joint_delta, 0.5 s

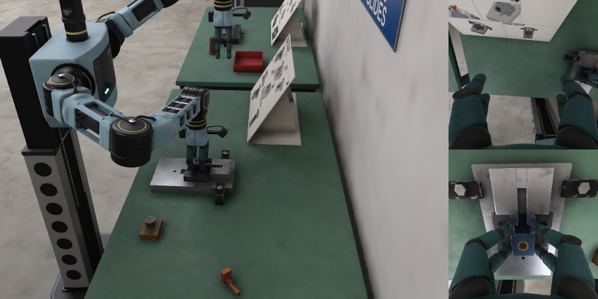R joints 84 47 -94 118 -98 85 -14, 401 -139 67, 0 0 -100, -7 -100 0, 28, tips 19 -23 130, 19 22 130, -19 22 130, -19 -23 131. L joints 120 43 -97 91 -68 103 -41, 477 200 310, 0 0 -100, 0 -100 0, 112, tips 19 66 131, 19 -66 131, -19 -66 131, -19 66 131. Torso joints 676. Base. Camera 511 -1253 847, -2 84 -55, 100 2 -1

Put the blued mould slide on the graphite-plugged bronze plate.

R501499502496502501492506t500496500i500505500m500505500r500496500 L499499500498500500499500 B500500500
